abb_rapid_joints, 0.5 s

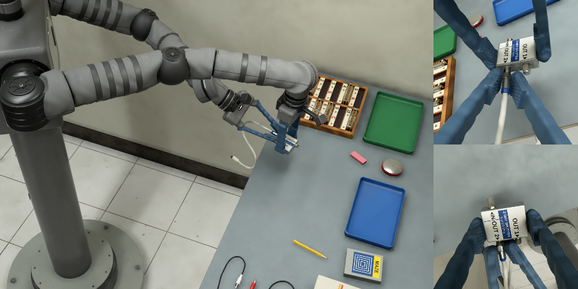R joints 90 -17 103 34 48 103 -3, 718 -220 925, -3 2 -100, -71 -70 1, 54. L joints 63 2 -80 74 30 -58 -141, 699 -180 914, 75 -42 -51, -66 -58 -49, 10. Camera 243 -1366 2241, 15 66 -74, 98 -21 2
T_ROB_R: MoveAbsJ [90.0,-17.1,102.6,33.9,48.1,102.6,-2.6], vmax, fine, tool0;
T_ROB_R: g_MoveTo 53.5;
T_ROB_L: MoveAbsJ [63.2,2.4,-80.2,74.4,30.4,-57.7,-140.7], vmax, fine, tool0;
T_ROB_L: g_MoveTo 10.5;

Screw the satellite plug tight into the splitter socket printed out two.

T_ROB_R: MoveAbsJ [90.2,-17.1,102.9,34.3,48.4,102.6,-2.8], vmax, fine, tool0;
T_ROB_R: g_MoveTo 43.7;
T_ROB_L: MoveAbsJ [63.7,-2.8,-97.8,69.7,-1.1,-70.9,-144.9], vmax, fine, tool0;
T_ROB_L: g_MoveTo 7.3;
